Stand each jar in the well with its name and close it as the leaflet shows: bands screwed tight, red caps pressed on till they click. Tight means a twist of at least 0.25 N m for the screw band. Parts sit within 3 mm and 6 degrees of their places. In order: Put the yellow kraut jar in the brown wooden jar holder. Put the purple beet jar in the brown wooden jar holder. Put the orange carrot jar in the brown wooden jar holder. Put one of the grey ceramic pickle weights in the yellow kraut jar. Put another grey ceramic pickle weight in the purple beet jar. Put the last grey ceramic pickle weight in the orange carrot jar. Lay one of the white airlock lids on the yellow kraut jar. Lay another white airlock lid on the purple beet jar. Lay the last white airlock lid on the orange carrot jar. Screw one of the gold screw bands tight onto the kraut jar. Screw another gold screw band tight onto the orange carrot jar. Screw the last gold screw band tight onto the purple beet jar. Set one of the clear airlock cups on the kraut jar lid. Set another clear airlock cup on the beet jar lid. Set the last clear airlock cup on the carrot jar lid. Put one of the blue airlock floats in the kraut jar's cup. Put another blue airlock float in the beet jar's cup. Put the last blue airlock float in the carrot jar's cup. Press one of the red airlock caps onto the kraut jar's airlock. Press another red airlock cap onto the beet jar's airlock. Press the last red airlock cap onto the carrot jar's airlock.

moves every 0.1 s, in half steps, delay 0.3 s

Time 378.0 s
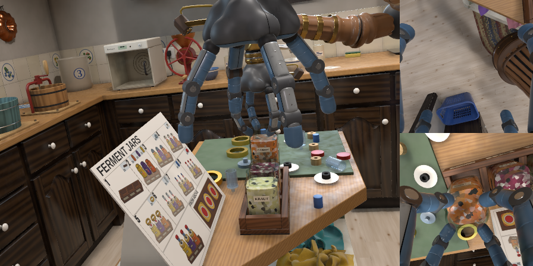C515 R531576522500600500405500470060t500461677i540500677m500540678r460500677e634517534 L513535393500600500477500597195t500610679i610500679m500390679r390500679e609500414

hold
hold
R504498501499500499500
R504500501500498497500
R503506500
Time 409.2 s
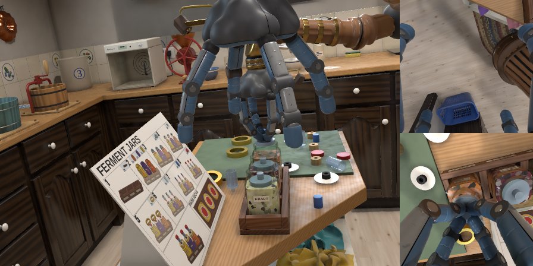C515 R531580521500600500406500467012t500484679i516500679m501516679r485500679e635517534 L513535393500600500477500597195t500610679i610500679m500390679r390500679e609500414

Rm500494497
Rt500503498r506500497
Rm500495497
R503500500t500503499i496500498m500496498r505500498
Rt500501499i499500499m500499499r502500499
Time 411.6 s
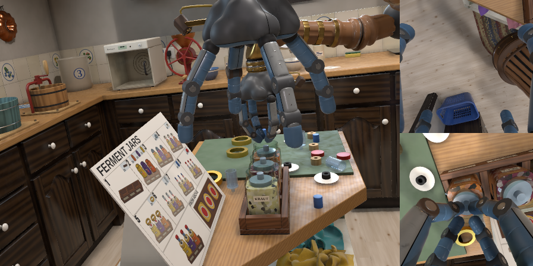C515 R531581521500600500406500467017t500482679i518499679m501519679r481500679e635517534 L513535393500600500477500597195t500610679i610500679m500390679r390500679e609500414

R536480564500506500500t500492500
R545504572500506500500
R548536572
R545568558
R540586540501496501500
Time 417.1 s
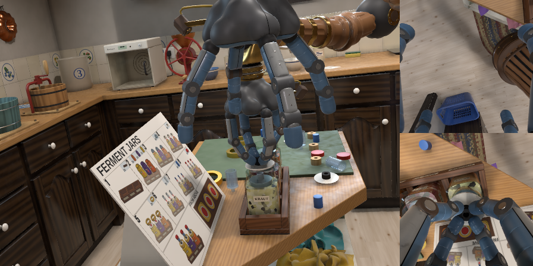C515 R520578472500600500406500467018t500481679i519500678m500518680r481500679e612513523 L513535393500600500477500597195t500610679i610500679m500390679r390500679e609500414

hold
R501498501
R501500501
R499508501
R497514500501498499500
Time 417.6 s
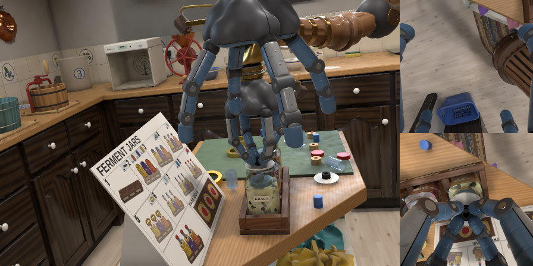C515 R520578473500600500406500467018t500481680i519500678m500518680r481500679e612513523 L513535393500600500477500597195t500610679i610500679m500390679r390500679e609500414

R499514501
R500510500
hold
R501502501t500511494i489500494m498487493r513500493
Rt500512493i487500493m498485492r514500492
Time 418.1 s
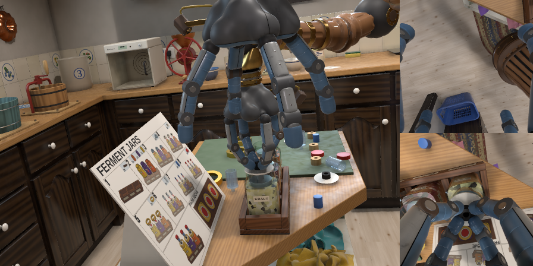C515 R519581473501600500406501466018t500481680i519500678m500518680r481500679e611512523 L513535393500600500477500597195t500610679i610500679m500390679r390500679e609500415

Rt500513493i486500492m498484491r516500491
Ri486500493
Rt500506497i493500497m499491496r508500496
Rt500500501i500500501m500500501r500500501
Rt500499500i501500500m500501500r499500500
Rt500499500i502500500m500502500r498500500
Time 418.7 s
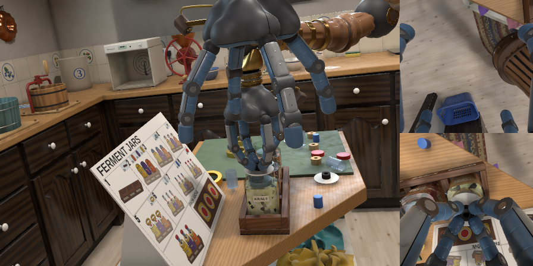C515 R519582473501600500406501466019t500480680i520499679m501518680r481500679e611512522 L513535393500600500477500597195t500610679i610500679m500390679r390500679e609500414

Rt500498499i502500499m500502499r498500499
Rt500497499i503500499m500503499r497500499
Rt500492499i509500500m499511500r492500500
Rt500488499i513500500m499516499r488500500
Rt500491500i510501501m499512500
Rm500506500
hold
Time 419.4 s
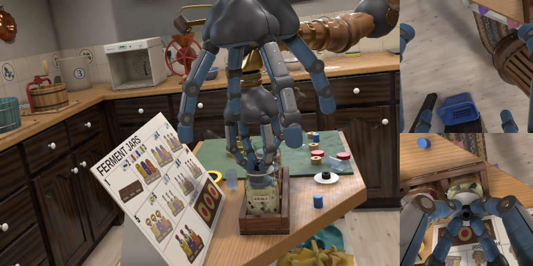C515 R519582473501600500406501466027t500476679i524499678m501522679r477500679e611512523 L513535393500600500477500597195t500610679i610500679m500390679r390500679e609500415

hold
R501490501
R501476501
R508462515
R518454542
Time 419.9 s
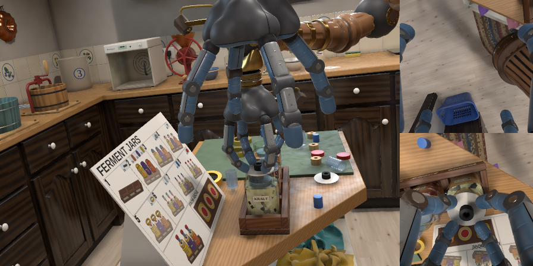C515 R519582473501600500406501466048t500467679i533500679m500534679r467500679e611512523 L513535393500600500477500597195t500610679i610500679m500390679r390500679e609500415

R529456571500498500500
R539466596500496500500
R544478612
R545492616501496499500
R542502616
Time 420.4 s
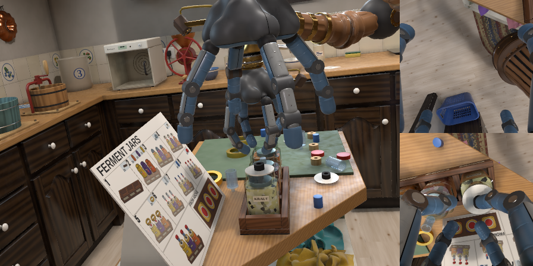C515 R522572481500600500406500465048t500467679i533500679m500534679r467500679e617514526 L513535393500600500477500597195t500610679i610500679m500390679r390500679e609500415

R542508616501498499500
R541512615503498500500
R541514615503496500500
R541516615
R541518615
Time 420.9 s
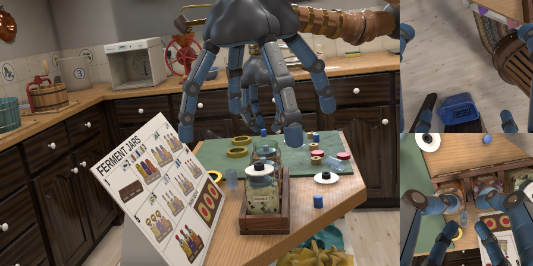C515 R534570512500600499407500462048t500467679i533500679m500534679r467500679e635517534 L513535393500600500477500597195t500610679i610500679m500390679r390500679e609500414

R541520615501498499500
R542520613
R541522612501498501500
R539524610
R539524610
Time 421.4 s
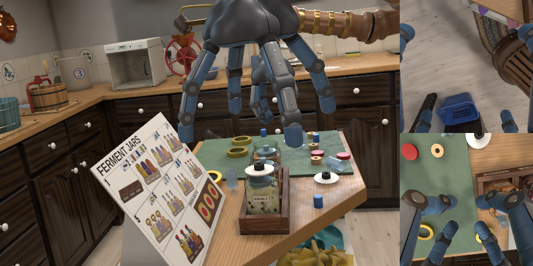C515 R545575544500600499408500460048t500467679i533500679m500534679r467500679e648517537 L513535393500600500477500597195t500610679i610500679m500390679r390500679e609500414

R539526610
R541530609
R541532609
R539538608
R538546603503504500500
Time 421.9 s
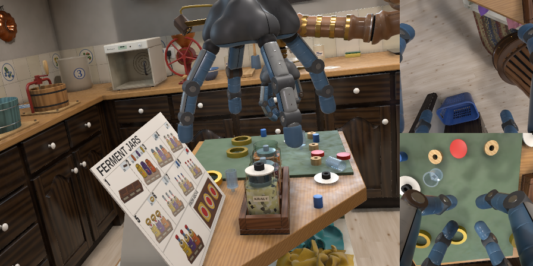C515 R555582576500600499409500459048t500467679i533500679m500534679r467500679e652517538 L513535393500600500477500597195t500610679i610500679m500390679r390500679e609500414

R537556589503508500500
R531566572503510500500
R523564549503510500500
R512548522
R506526505504504501500
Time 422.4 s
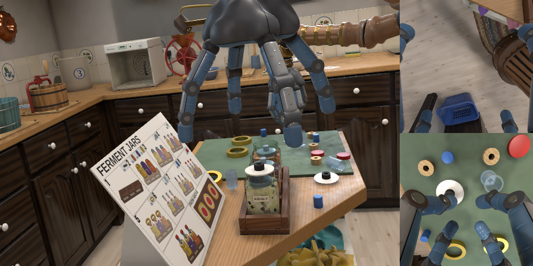C515 R565595605500600498408499461048t500467679i533500679m500534679r467500679e646517540 L513535394500600500477500597195t500610679i610500679m500390679r390500679e609500414

R503508500
R501500499
hold
hold
hold
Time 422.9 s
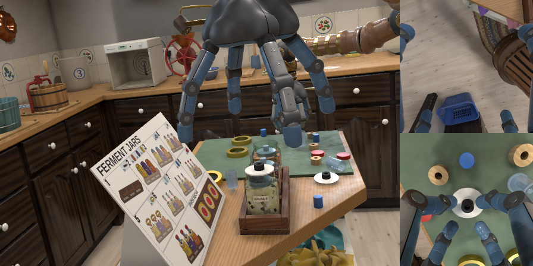C515 R569606612500600500406500466048t500467679i533500679m500534679r467500679e643517540 L513535394500600500477500597195t500610679i610500679m500390679r390500679e609500414

hold
R501498496
hold
hold
hold
R501512499t500506500i495500500m500495500r505500500
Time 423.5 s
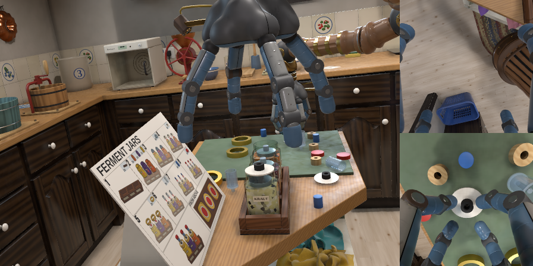C515 R568606611500600500406500466048t500467679i533500679m500534679r467500679e643517540 L513535394500600500477500597195t500610679i610500679m500390679r390500679e609500414

R503528497
R503528497t500506500i494500500m500495500r505500500
R501518499t500506500i494500500m500495500r505500500
R501508499t500506500i494500500m500495500r505500500
Rt500506500i494500500m500495500r505500500
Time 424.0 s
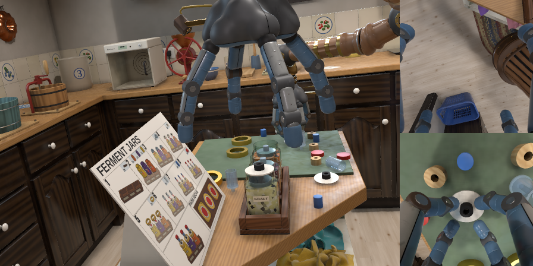C515 R569610611500600500406500466039t500472679i530500679m500530679r471500679e642517541 L513535394500600500477500597195t500610679i610500679m500390679r390500679e609500414

R504498498t500506500i494500500m500494500r506500500
Rt500506500i494500500m500494500r506500500
Rt500506500i494500500m500494500r506500500
Rt500502499i494500499m500499499r506500499
Rt500504498i495500498m500495498r504500498
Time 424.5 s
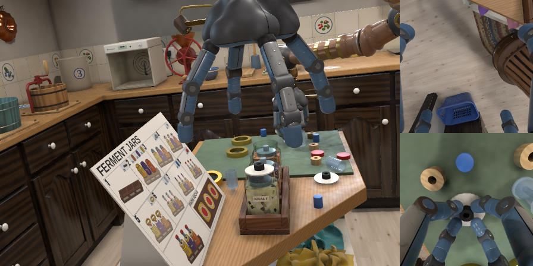C515 R569612611500600500406500466024t500480679i522500679m500523679r477500679e642517541 L513535394500600500477500597195t500610679i610500679m500390679r390500679e609500414

R501496499t500507495i490500494m500489494r509500494
R501484499t500511494i485500491m500484492r514500492
R498466496500498500500t500511494i484500490m500483491r516500491
R484442482r515500492
R465424464500498500500i485500492
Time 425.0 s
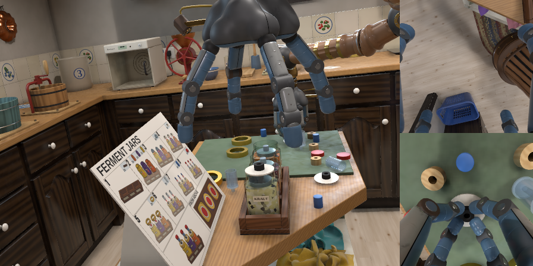C515 R568612611500600500406500466019t500483679i519500680m500521679r480500679e642517541 L513535394500600500477500597195t500610679i610500679m500390679r390500679e609500414

R454422444500496500500
R451428424
R451438408
R454448400
R458458395
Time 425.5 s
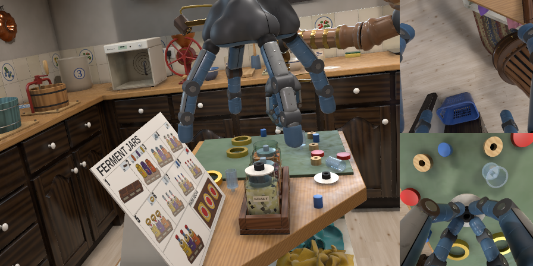C515 R560594602500600501407500464018t500483679i518500679m500521679r481500679e644517540 L513535394500600500477500597195t500610679i610500679m500390679r390500679e609500414

R462464391
R463468387
R465472385
R465474385
R468478385497500500500
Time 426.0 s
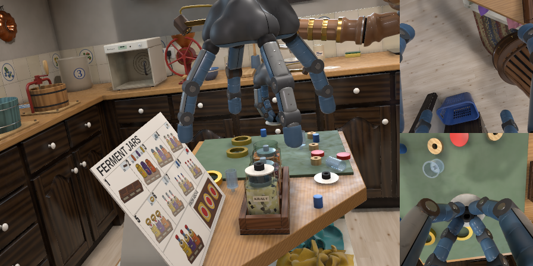C515 R548582574500600501407500464018t500483679i519500679m500521679r481500679e647517538 L513535394500600500477500597195t500610679i610500679m500390679r390500679e609500414

R468480385
R468484385
R469488384
R469492384497502500500
R469496384
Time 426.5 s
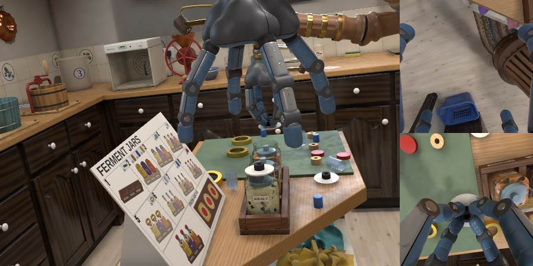C515 R538576542500600501407500464018t500483679i519500679m500521679r481500679e643517537 L513535393500600500477500597195t500610679i610500679m500390679r390500679e609500414

R470500385
R472504392
R474506405499500501500
R483512433
R493514463i485501492r515499492
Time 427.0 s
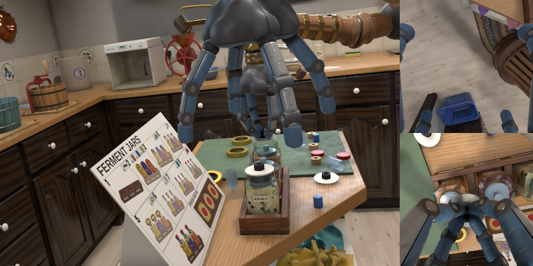C515 R529575510500600500406500465018t500483679i519500679m500521679r481500679e632517533 L513535393500600500477500597195t500610679i610500679m500390679r390500679e609500414

R499508486
hold
hold
hold
hold
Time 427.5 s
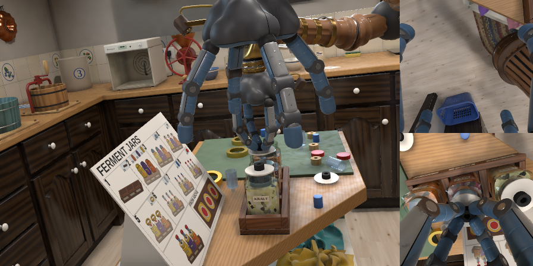C515 R525578497500600500406500466018t500483679i519500679m500521679r481500679e625516530 L513535393500600500477500597195t500610679i610500679m500390679r390500679e609500415

R501500501500502500500
R501502501499502499500
R503508503497500497500
R503514503
R501516501
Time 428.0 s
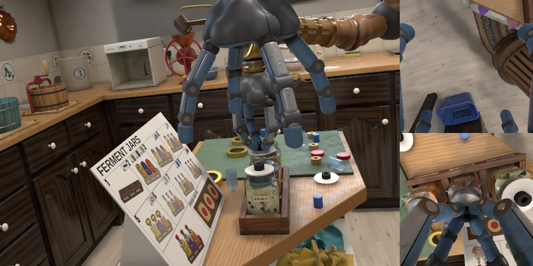C515 R525578497500600500406500466018t500483679i519500679m500521679r481500679e625516530 L513535393500600500477500597195t500610679i610500679m500390679r390500679e609500414

R503512500
R503504500
hold
hold
Rt500508496i488501494m499488494r511500494
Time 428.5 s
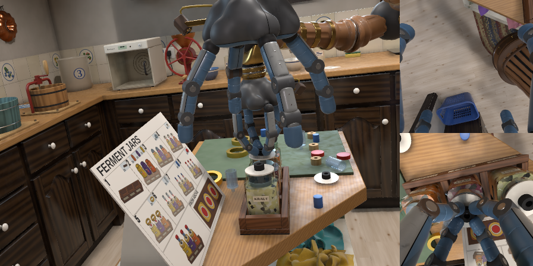C515 R525582497501600498406500466018t500483679i519500679m500520679r481500679e625516530 L513535393500600500477500597195t500610679i610500679m500390679r390500679e609500414

Rt500503499i496500498m500496498r504500498
Rt500499500i501500500m500501500r499500500
Rt500499500i501500500m500501500r499500500
Rt500498500i502500500m500502500r498500500
Rt500498500i502500500m500502500r498500500
Rt500493499i505500499m500506499r494500499
Rt500491500i507500500m500507500r492500500
Rt500493500i506500500m500505500r494500500
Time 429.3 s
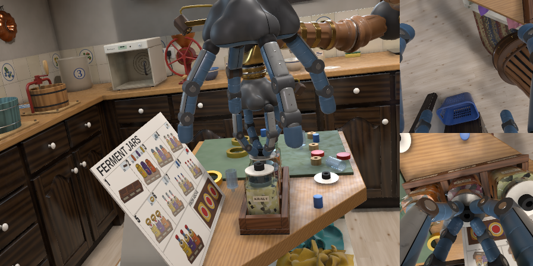C515 R525582497501600498406500466023t500481679i521500679m500523679r479500679e625516530 L513535393500600500477500597195t500610679i610500679m500390679r390500679e609500414

Ri504500500m500502500
R503496500
R503486500
R501476501
R500480500
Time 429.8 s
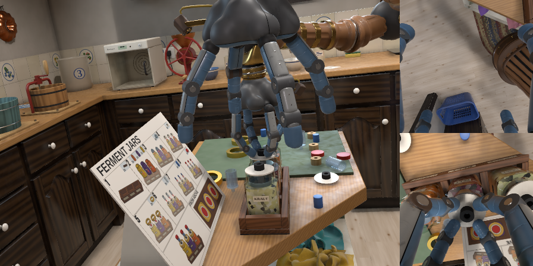C515 R525582497501600498406500466037t500472679i528500679m500529679r472500679e625516530 L513535393500600500477500597195t500610679i610500679m500390679r390500679e609500414

hold
hold
R503500500
hold
hold
R504498501
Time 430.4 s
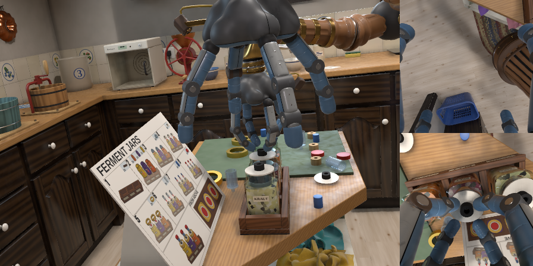C515 R525579497501600498406500466037t500472679i528500679m500528679r472500679e624516530 L513535393500600500477500597195t500610679i610500679m500390679r390500679e609500414

hold
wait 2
R507486507500502500500
R516474512501504499500
R529468519504508498500
R543472527506510500500
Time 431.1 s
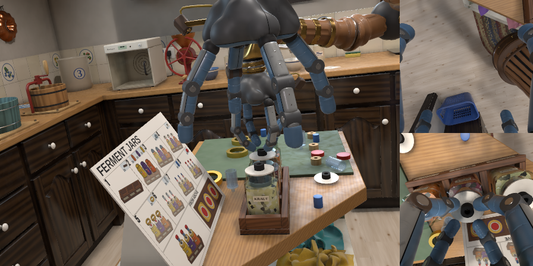C515 R526578497501600498406500466037t500472679i528500679m500528679r472500679e625516530 L513535393500600500477500597195t500610679i610500679m500390679r390500679e609500414

R566502534507512498500
R589540539507512498500
R595562542508510500500
R595570542508510500500
R591576541506510500500
